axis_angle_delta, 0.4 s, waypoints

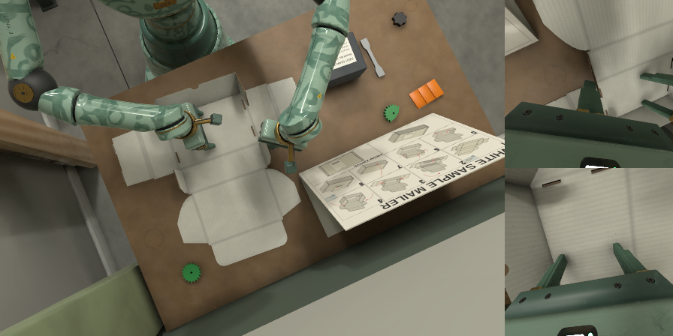R 464 -17 17, 0 28 -96, 100 1 0, 86. L 570 140 61, -1 -25 -97, -51 -83 22, 0. Base. Camera 695 33 1051, -8 4 -100, 34 94 1

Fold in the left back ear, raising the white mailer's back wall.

right position: -0.1 0.1 -0.9; rotation: 0.20 -0.92 0.35 0.2; gripper: 8.6
left position: 0.8 -5.8 -2.0; rotation: 0.09 -0.21 -0.97 42.4; gripper: 0.0
